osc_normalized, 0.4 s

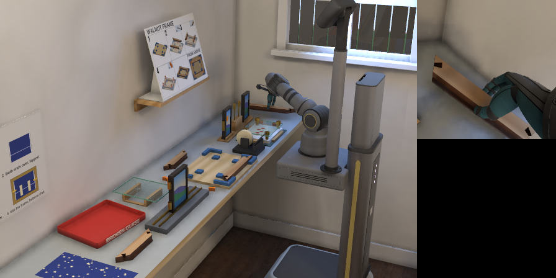R 464 -480 56, 21 2 -98, 8 -100 0, 30, tips 12 18 104, 18 60 105, 3 61 105. Base. Camera -640 2476 1102, 42 -83 -37, -89 -45 0

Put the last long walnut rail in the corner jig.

[-0.004, 0.057, 0.657, -0.001, -0.002, 0.191, 0.66, 0.011, 0.069, -0.027, -0.003, -0.051, -0.016, 0.000, -0.022, -0.007, 0.000, 0.000, 0.000]
